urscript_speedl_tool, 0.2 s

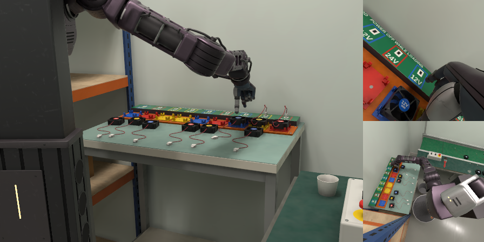R 200 309 1343, 0 100 0, 43 0 90, 60, tips 12 -10 103, 13 88 104, 5 37 66, -8 34 56, -18 32 50. Base. Camera 379, -1 25 97, 100 3 0

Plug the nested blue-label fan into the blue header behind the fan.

speedl(in_tool([0.000, 0.000, 0.000, 0.00, 0.00, 0.00]), a=5)
rq_move(66)
set_thumb([0.000, 0.000, 0.000])
set_index([0.000, 0.000, 0.000])
set_middle([-0.002, -0.004, -0.007])
set_ring([0.000, 0.000, 0.000])
set_little([0.000, 0.000, 0.000])
set_base([0.000, 0.000, 0.00])
